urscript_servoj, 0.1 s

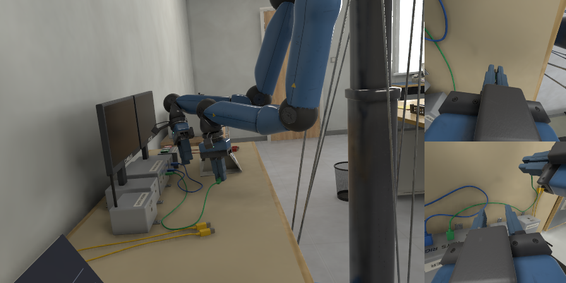R joints 3 12 85 29 -110 161, 470 -136 117, -19 46 -87, -33 80 50, 44. L joints -41 5 92 2 -103 -67, 351 -32 73, -10 3 -99, -94 32 10, 8. Torso joints 746. Base. Camera 309 1036 411, 5 -98 -20, -100 -4 -9
servoj([0.0542, 0.2175, 1.4897, 0.4977, -1.9113, 2.8185]) # right
rq_move(137) # right
servoj([-0.7176, 0.0902, 1.6069, 0.0398, -1.7946, -1.1750]) # left
rq_move(234) # left
set_torso([0.746])
set_base([0.000, 0.000, 0.0000])

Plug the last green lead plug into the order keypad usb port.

servoj([0.0537, 0.2168, 1.4910, 0.4976, -1.9116, 2.8193]) # right
servoj([-0.6536, 0.1828, 1.4777, 0.1330, -1.8446, -0.9421]) # left
rq_move(255) # left
set_base([0.000, 0.000, 0.0003])
